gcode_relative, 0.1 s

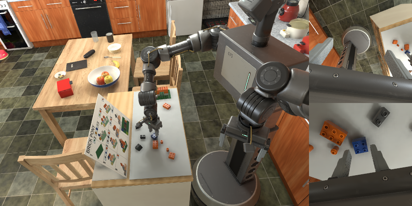R 517 -149 58, 0 0 -100, 45 -89 0, 42. L 351 340 462, 0 0 -100, 64 -77 0, 110. Base. Camera 701 633 1078, -19 -70 -69, -94 33 -8

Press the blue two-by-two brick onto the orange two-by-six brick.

T1 G91 G1 X0.1 Y0.3 Z-1.6
